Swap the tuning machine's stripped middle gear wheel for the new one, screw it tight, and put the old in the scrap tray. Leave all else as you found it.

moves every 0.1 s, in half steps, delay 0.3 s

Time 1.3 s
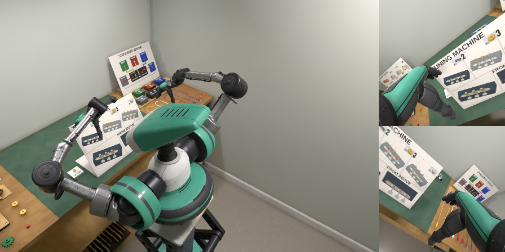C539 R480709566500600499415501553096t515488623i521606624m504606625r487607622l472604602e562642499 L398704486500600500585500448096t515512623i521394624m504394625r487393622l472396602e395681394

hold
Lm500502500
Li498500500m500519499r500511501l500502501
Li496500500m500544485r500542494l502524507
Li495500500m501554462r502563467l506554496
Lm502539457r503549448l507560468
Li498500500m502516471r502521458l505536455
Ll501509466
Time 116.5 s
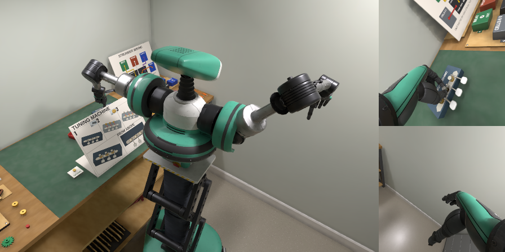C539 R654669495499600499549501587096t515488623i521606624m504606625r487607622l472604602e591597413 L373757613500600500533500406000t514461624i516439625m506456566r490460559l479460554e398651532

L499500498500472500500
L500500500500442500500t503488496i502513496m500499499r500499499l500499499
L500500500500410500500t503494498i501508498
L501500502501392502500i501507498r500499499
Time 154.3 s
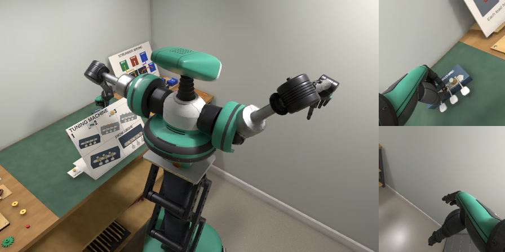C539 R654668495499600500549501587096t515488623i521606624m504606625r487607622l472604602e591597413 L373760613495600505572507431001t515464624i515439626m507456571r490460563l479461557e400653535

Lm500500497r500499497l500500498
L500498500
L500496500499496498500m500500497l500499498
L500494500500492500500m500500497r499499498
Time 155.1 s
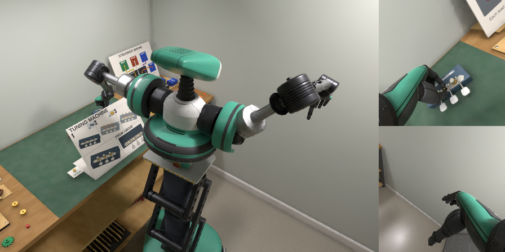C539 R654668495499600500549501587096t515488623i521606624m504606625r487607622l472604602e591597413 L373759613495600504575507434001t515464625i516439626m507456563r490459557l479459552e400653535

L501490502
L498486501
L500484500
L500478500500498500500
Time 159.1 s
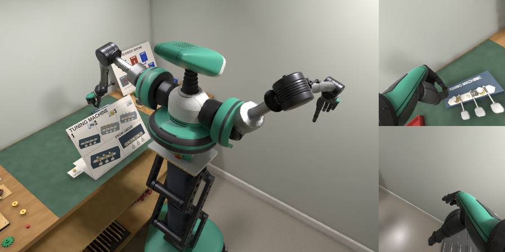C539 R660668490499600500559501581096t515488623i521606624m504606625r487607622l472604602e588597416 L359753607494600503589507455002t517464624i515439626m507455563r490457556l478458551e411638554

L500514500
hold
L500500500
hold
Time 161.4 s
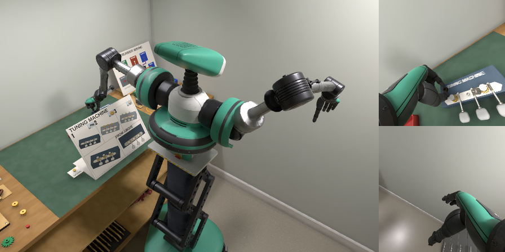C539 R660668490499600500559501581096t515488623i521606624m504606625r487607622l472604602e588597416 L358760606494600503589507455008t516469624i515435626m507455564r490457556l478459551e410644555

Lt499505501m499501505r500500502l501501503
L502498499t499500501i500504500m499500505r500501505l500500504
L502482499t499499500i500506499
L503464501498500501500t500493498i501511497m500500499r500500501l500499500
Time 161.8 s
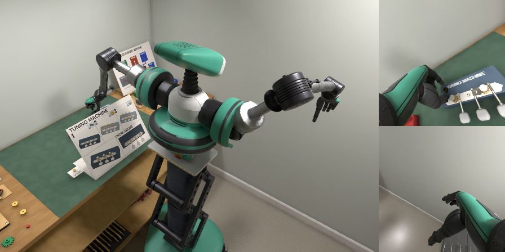C539 R660668490499600500559501581096t515488623i521606624m504606625r487607622l472604602e588597416 L358760607494600503589507455013t516472624i515431626m507456569r490459561l479461556e410644555

L510458508493502504500t500499500i500501500m500500501r500500501l501500500
L521468516485504506500m500500501
L531482526476504510500l500500501
L539494531469504511500
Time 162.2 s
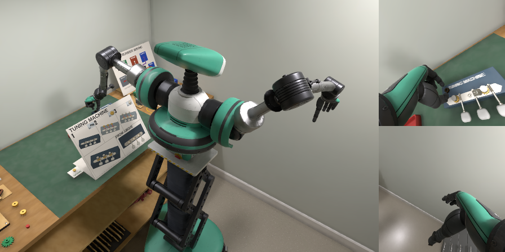C539 R660668490499600500559501581096t515488623i521606624m504606625r487607622l472604602e588597416 L358756606493600503589507455007t515470624i516438625m506457573r490460565l479461559e411641554

L543498530468506512500
L543498530468506512500
L543496530468506512500
L543498530468506512500
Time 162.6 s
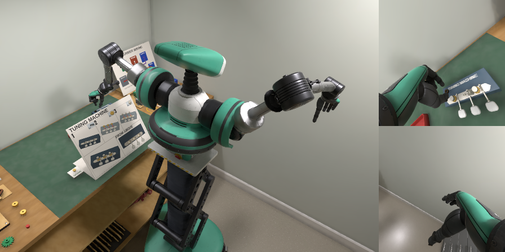C539 R660668490499600500559501581096t515488623i521606624m504606625r487607622l472604602e588597416 L365752611486598485587505451009t515471624i515436626m506457574r490460566l479461560e413640558

L536504525474506511500
L528510521480504509500
L516518512489502504500
L506522503
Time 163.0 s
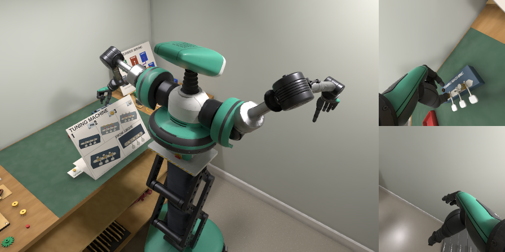C539 R660668490499600500559501581096t515488623i521606624m504606625r487607622l472604602e588597416 L373751616477591466585502448009t515471624i515436626m506457574r490460566l479461560e413646559

L500516500
L499506498501500502500
hold
hold
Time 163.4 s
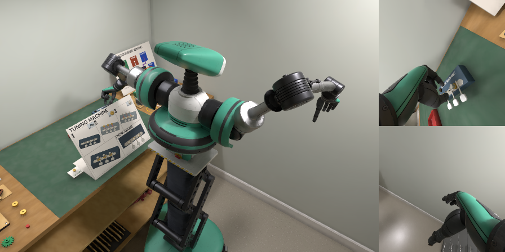C539 R660668490499600500559501581096t515488623i521606624m504606625r487607622l472604602e588597416 L377754618473587458584499446009t515471624i515436626m506457574r490460566l479461560e413655561

hold
hold
hold
L501506502
L501512502
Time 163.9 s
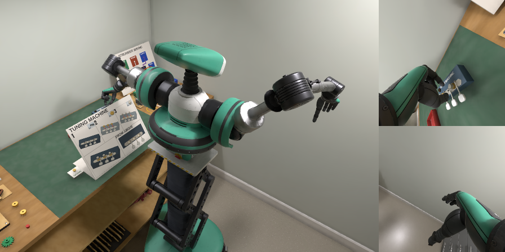C539 R660668490499600500559501581096t515488623i521606624m504606625r487607622l472604602e588597416 L377755618473587458584500446009t515471624i515436626m506457574r490460566l479461560e413656561

L501516502
L501514502
L500514500
L500512500
hold
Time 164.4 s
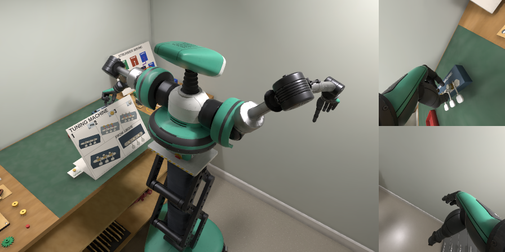C539 R660668490499600500559501581096t515488623i521606624m504606625r487607622l472604602e588597416 L377757618473587458584500446009t515471624i515436626m506457574r490460566l479461560e413659561

hold
hold
hold
Lt500497500i500504500
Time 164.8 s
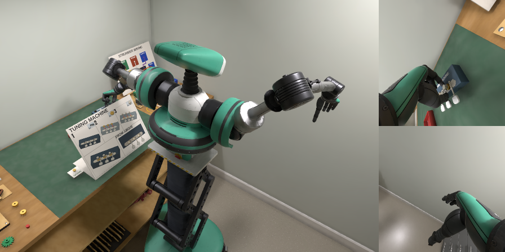C539 R660668490499600500559501581096t515488623i521606624m504606625r487607622l472604602e588597416 L377759618473587458584500446009t515471624i515436626m506457574r490460566l479461560e414661561

Lt500495500i500506500
L500500500i501507500
Lt500496500i501507500
Lt500496500
Lt500497499i500505498m500500499l500500499
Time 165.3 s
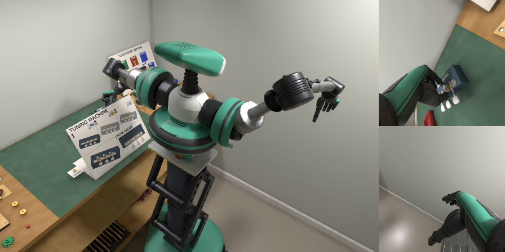C539 R660668490499600500559501581096t515488623i521606624m504606625r487607622l472604602e588597416 L377759618473587458584500446004t515467624i515440626m506457574r490460566l479461560e414661561

Lt501493497i501509496m500500497r500500497l500500497
Ll501500497
Lt501491498i502509497m500500497r500500497
Lm500500497r500500497l501499498
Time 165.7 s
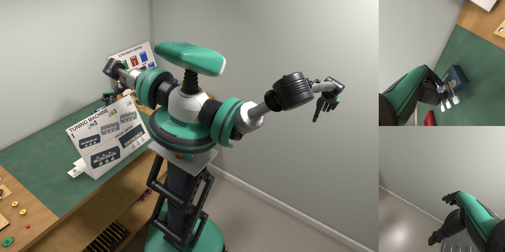C539 R660668490499600500559501581096t515488623i521606624m504606625r487607622l472604602e588597416 L377759618473587458584500446001t515466624i516443626m506457573r490460565l478461559e414661561

Lm500500497r500500497l500500498
hold
Lt501493498i501510497m500500497r500499497l500500498
hold
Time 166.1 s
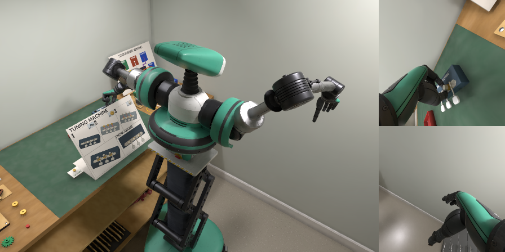C539 R660668490499600500559501581096t515488623i521606624m504606625r487607622l472604602e588597416 L377759618473587458584500446001t515465624i517443626m506456569r490460561l479460555e414661561

Lm500500497l500499498
L500498500
L500494500m500499498r499499499l500499499
L500490500
L500486500
L502484499
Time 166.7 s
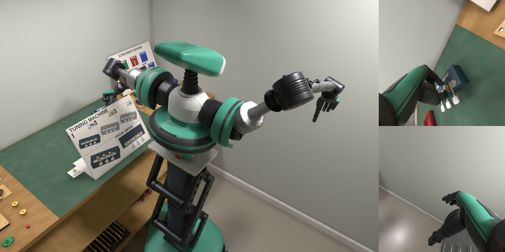C539 R660668490499600500559501581096t515488623i521606624m504606625r487607622l472604602e588597416 L377759618473587458584500446001t515466624i516443626m506456565r490459558l478460553e414660561

L500482500
L500478500
L499476498
L499474498
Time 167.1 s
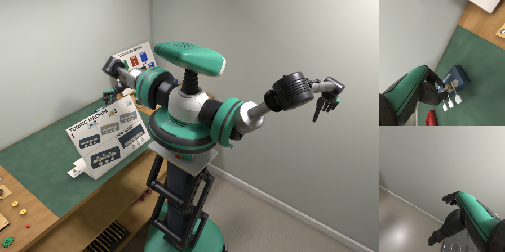C539 R660668490499600500559501581096t515488623i521606624m504606625r487607622l472604602e588597416 L377757618473587458584500446001t515466624i516444626m506455564r490459558l478459552e413658561

L500478500t502492498i501508498r500499500
L501486502
hold
hold
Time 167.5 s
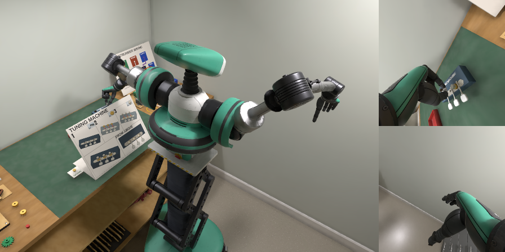C539 R660668490499600500559501581096t515488623i521606624m504606625r487607622l472604602e588597416 L377752618473587458584500446001t515466624i516444626m506455564r490459558l478459552e413653561

hold
hold
L486498480507500496500
L472498461516498491500
L463496445521496488500
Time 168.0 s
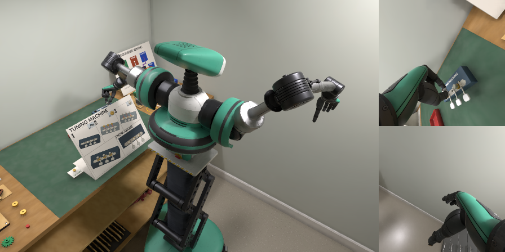C539 R660668490499600500559501581096t515488623i521606624m504606625r487607622l472604602e588597416 L377750618473587458584500446001t516466625i516444626m506455564r490458558l478459552e413652560

L461496442524496486500e511432491
L457494439523496484500
L457494439523496484500
L458496441524494486500
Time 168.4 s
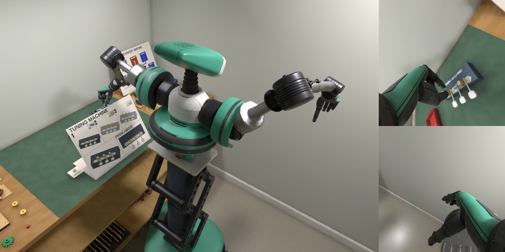C539 R660668490499600500559501581096t515488623i521606624m504606625r487607622l472604602e588597416 L371751611479592468585501447001t516466625i516444626m506455564r490458558l478459552e414639559

L460498440522494487500
L461498442522496487500
L463504445522496487500
L473520458516496488500
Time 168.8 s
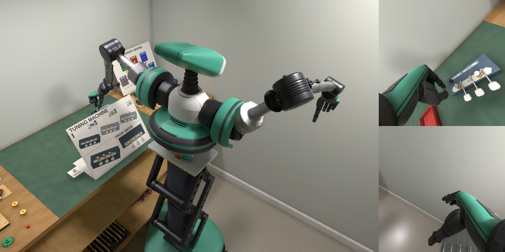C539 R660668490499600500559501581096t515488623i521606624m504606625r487607622l472604602e588597416 L363750599490598484587501450001t516466625i516444626m506455564r490458558l478459552e414632555

L482538473509498492500
L490550487503500498500
L498554497
L501548502
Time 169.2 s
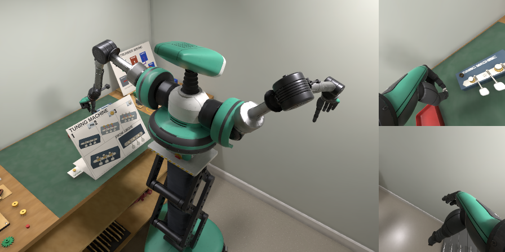C539 R660668490499600500559501581096t515488623i521606624m504606625r487607622l472604602e588598416 L357752590498600497588500452001t516466625i516444626m506455564r490458558l478459552e409632547

L501536502
L500518500
hold
hold
